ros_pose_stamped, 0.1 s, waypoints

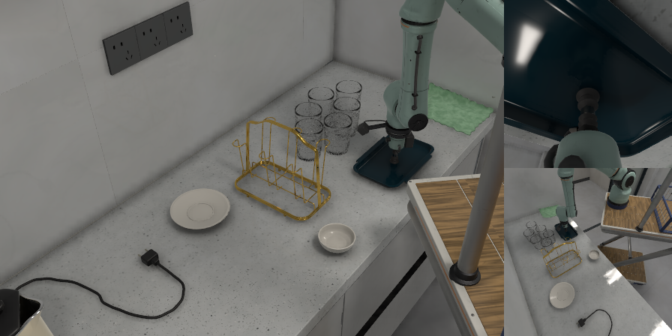R 663 158 0, 0 0 -100, 100 2 0, 40. Camera -520 588 955, 78 -3 -62, -7 -100 -5
pose: {position: {x: 0.6631, y: 0.1583, z: 0.0000}, orientation: {x: -0.699, y: -0.715, z: 0.002, w: 0.001}}
gripper: {position: 0.0400}

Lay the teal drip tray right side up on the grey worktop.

pose: {position: {x: 0.6615, y: 0.1641, z: 0.0326}, orientation: {x: -0.699, y: -0.715, z: 0.002, w: 0.000}}
